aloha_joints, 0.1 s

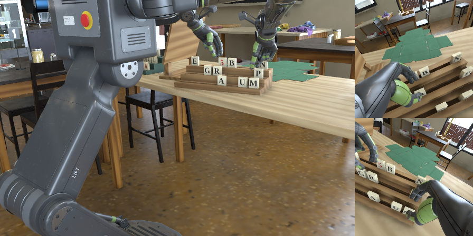R joints 101 49 -120 90 -88 27 -140, 579 -196 895, -6 35 -94, 99 17 0, 30, tips 15 24 125, 24 69 125, 6 69 125, -10 40 66, -21 39 59. L joints 74 20 -75 86 43 -70 82, 603 -3 923, 5 -33 -94, -99 -16 1, 31, tips 15 -24 125, 23 -70 125, 7 -69 125, -10 -41 66, -21 -39 59. Torso joints 394. Base. Camera -609 -827 1127, 71 63 -32, 65 -76 -4
[1.287, 0.349, -1.314, 1.496, 0.746, -1.228, 1.432, 0.32, 0.015, -0.024, 0.125, 0.023, -0.070, 0.125, 0.007, -0.069, 0.125, -0.010, -0.041, 0.066, -0.021, -0.039, 0.059, 1.756, 0.849, -2.099, 1.575, -1.541, 0.464, -2.445, 0.31, 0.015, 0.024, 0.125, 0.024, 0.069, 0.125, 0.006, 0.069, 0.125, -0.010, 0.040, 0.066, -0.021, 0.039, 0.059, 0.394, 0.000, 0.000, 0.000]

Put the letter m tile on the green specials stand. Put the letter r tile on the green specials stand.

[1.271, 0.347, -1.319, 1.490, 0.726, -1.212, 1.437, 0.32, 0.015, -0.024, 0.125, 0.023, -0.070, 0.125, 0.007, -0.070, 0.125, -0.010, -0.041, 0.066, -0.021, -0.039, 0.059, 1.738, 0.845, -2.104, 1.568, -1.565, 0.442, -2.433, 0.32, 0.015, 0.024, 0.125, 0.024, 0.069, 0.125, 0.006, 0.069, 0.125, -0.010, 0.040, 0.066, -0.022, 0.039, 0.059, 0.394, 0.000, 0.000, 0.000]
